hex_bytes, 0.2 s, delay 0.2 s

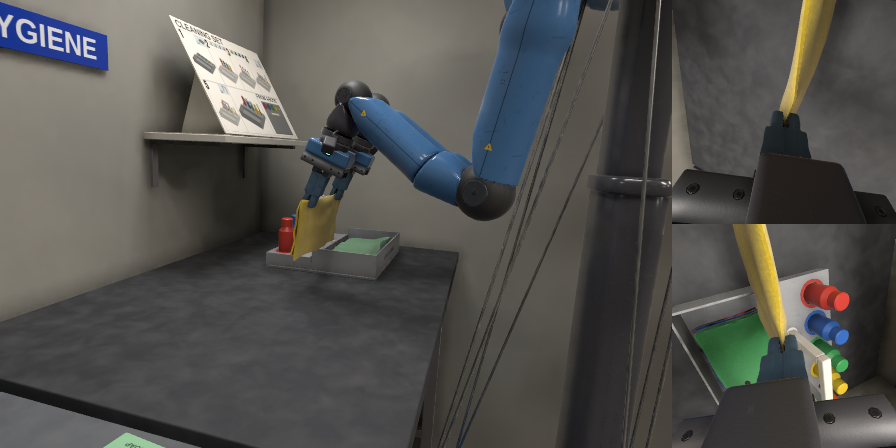R 6 112 1122, -36 93 11, -88 -38 28, 4. L -50 110 945, -36 93 11, 88 38 -27, 4. Base. Camera 312, 1 17 99, 100 -4 0

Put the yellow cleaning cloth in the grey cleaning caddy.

643800805800800800FFF9BE7FD7FE800800800FFF801804801
